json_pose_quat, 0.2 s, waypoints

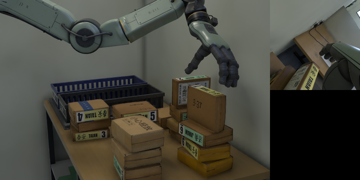R 646 -436 261, -23 -1 -97, 2 -100 1, 115, tips 19 -36 133, 27 147 134, 5 148 134, -16 148 130. Base. Camera -23 -1221 521, 46 84 -27, 88 -48 -1
{"arm": {"position": [0.646, -0.436, 0.261], "rotation": [0.005, 0.993, 0.008, -0.115], "gripper": 0.115, "thumb": [0.019, -0.036, 0.133], "index": [0.027, 0.147, 0.134], "middle": [0.005, 0.148, 0.134], "ring": [-0.016, 0.148, 0.130]}, "base": [0.000, 0.000, 0.000]}

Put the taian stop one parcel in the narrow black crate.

{"arm": {"position": [0.647, -0.436, 0.249], "rotation": [0.001, 0.994, -0.057, -0.092], "thumb": [0.020, -0.037, 0.133], "index": [0.027, 0.148, 0.134]}}
